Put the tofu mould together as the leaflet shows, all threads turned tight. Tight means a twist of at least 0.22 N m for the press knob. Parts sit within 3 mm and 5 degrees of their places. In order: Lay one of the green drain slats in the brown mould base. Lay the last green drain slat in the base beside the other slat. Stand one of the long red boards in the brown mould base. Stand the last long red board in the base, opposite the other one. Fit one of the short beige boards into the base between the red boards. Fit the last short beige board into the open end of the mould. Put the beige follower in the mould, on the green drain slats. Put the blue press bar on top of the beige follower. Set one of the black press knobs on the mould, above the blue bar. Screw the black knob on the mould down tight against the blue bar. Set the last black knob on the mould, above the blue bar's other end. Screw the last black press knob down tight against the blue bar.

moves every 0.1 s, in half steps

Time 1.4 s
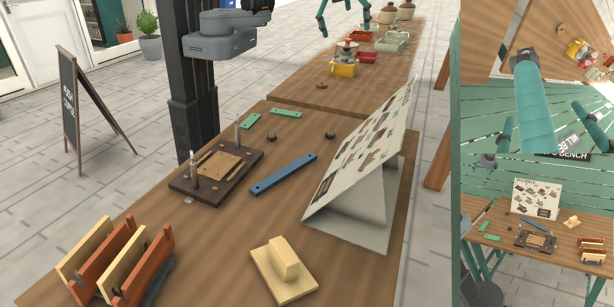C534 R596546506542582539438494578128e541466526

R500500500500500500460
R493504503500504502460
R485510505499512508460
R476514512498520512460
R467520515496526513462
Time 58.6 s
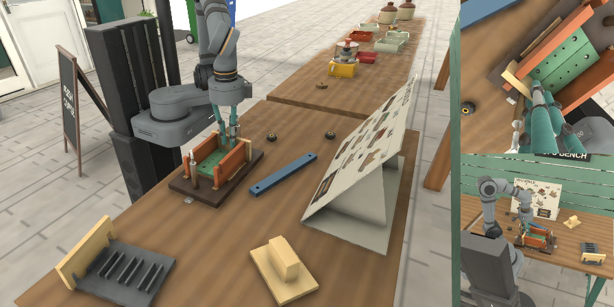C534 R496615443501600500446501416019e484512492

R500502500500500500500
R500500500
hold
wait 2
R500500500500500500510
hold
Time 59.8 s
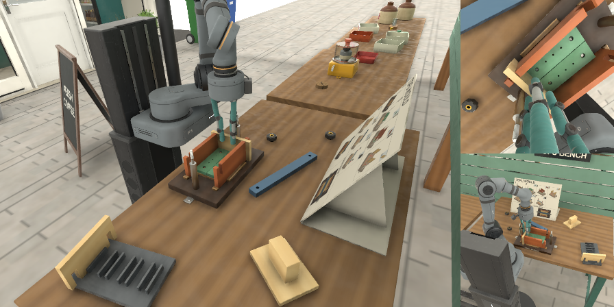C534 R496610443501600500446501416029e483512494

R475438467494514497500
R458440448491522492500
R442450425484528489500
R427460406476532488500
R412470387467536490500e502500486
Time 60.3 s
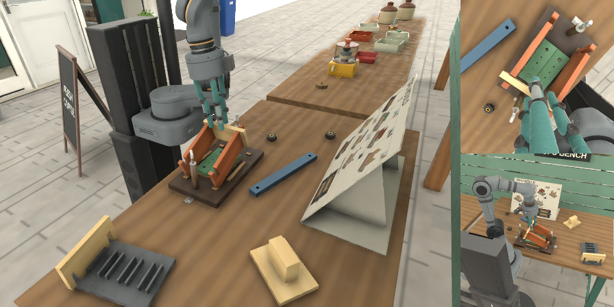C534 R490594435514599493431505428032e484512496

R503510492504498501500 B500500500
hold
R497512493497502506504
hold
hold
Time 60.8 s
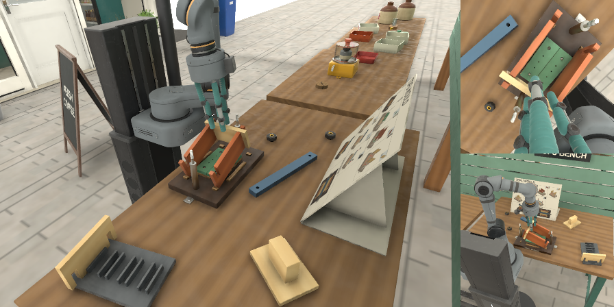C534 R491595435514599496432507427035e484512495

R495502491
R495502493
R497502495
R496500497
R498500498498500502500
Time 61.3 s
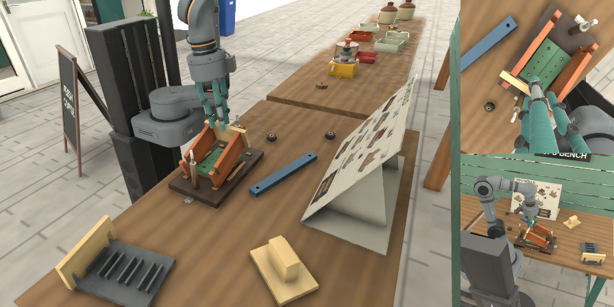C534 R491595435513599495431506427034e484512496

R498502498
R498504500498500502500
R498504500495500503500
R500506500495500503500
R500508502495500503500
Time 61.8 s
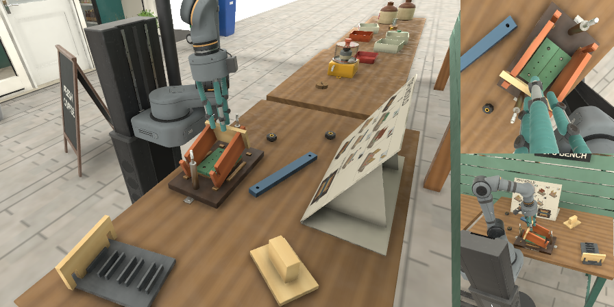C534 R491596436512599492431503427034e484512498

R500508502495500503500e491498515
R500508502493500503500e489498516
R500508502493500505500e491498517
R500508500493500505500e493500517
R500508500493500503500e491500517
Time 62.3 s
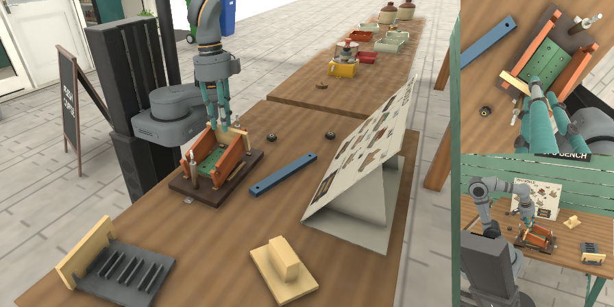C534 R492598437509599488432497427034e482512503

R500508502493500503500
R500508502493500505500
R500508500493500505500
R500508500493500505500
R500510502
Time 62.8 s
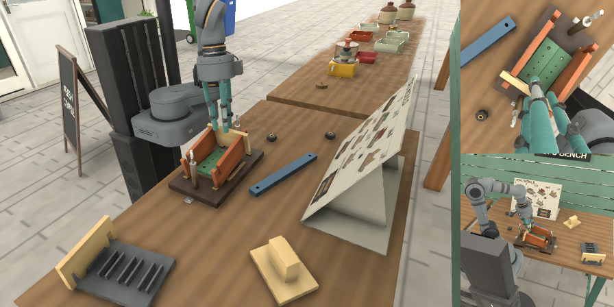C534 R492600439506598483432491427034e480512507

R500510502495500503500e486498510
R500508500493500503500
R498508502493500503500
R502508500495500503500
R502510500497500504500
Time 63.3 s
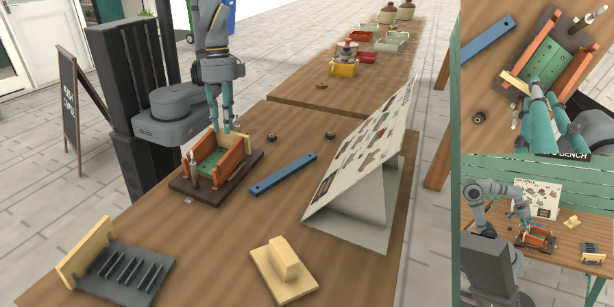C534 R493602440503598479432487428034e478512510

R500508500
R500508500498500502500
R500510500
R500510500498500502500
R500508500
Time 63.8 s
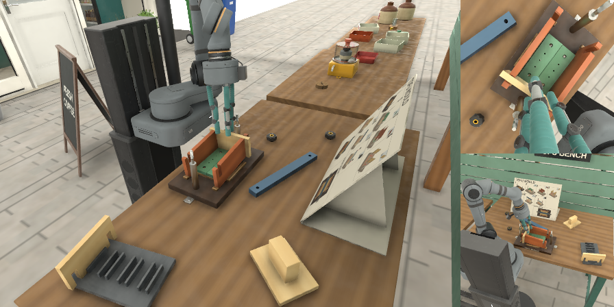C534 R494604441502597478432485428034e477512511

R500508500
R500510500
R500510500
R500510498
R500510498
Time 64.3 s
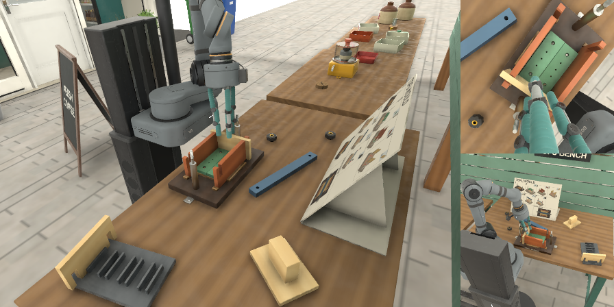C534 R494607442502598478432485428034e477512510

R500508498
R498506498
R498506498
hold
R499504496
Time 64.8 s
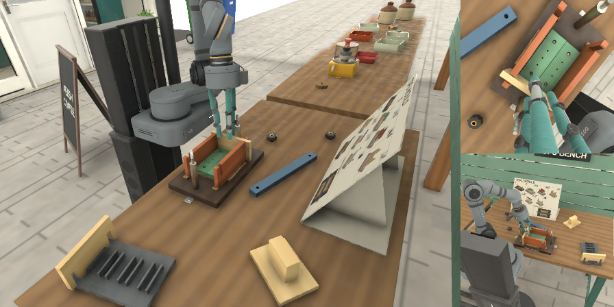C534 R495608443503597478432485428034e477511510

hold
R499502496498502502500
hold
hold
R498500498
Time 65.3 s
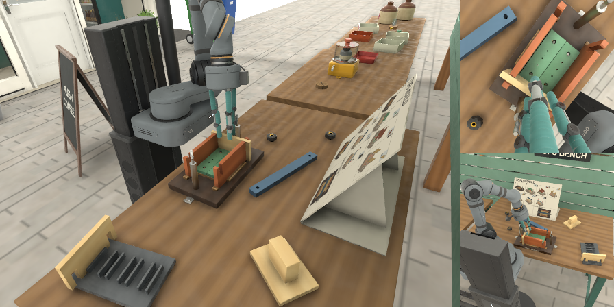C534 R495608443502597477432485428034e477512510

R500500500
R500494500
R498484498
R497472495
R490464490498502500500
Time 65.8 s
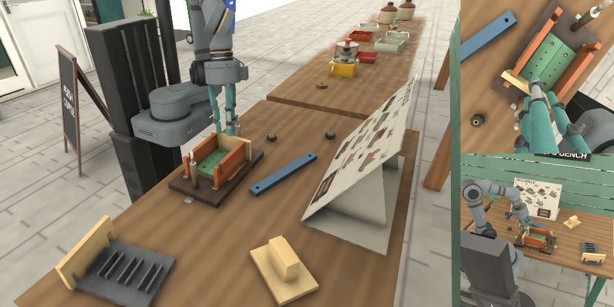C534 R494603442502597477432484429034e476512512

R473462469498512498500e501500492
R457462446500520498500e509500471
R443470431501524496500
R438478422499528496500
R436480422499530496500
